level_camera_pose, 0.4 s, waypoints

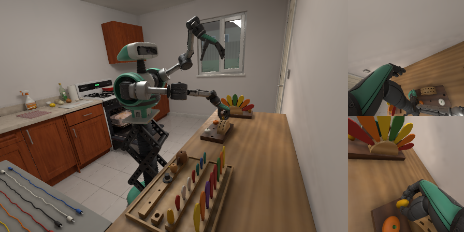R 341 453 1153, -1 100 -1, 99 1 13, 14, tips 15 30 124, 24 58 125, 6 59 125, -10 43 56, -22 42 51. L 221 9 1007, 0 100 0, -97 0 24, 96, tips 15 12 123, 21 -106 124, 4 -106 125, -13 -107 122, -28 -104 102. Base. Camera 1402, -3 33 94, 100 8 0
R585613538499600499599501513014t500500500i500500500m500500500r500500500l500500500 L555502502500600500403500524096t500500500i500500500m500500500r500500500l500500500 B500500500

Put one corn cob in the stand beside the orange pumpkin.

R585614538499600499599501513017t500499500i500502500m500502500
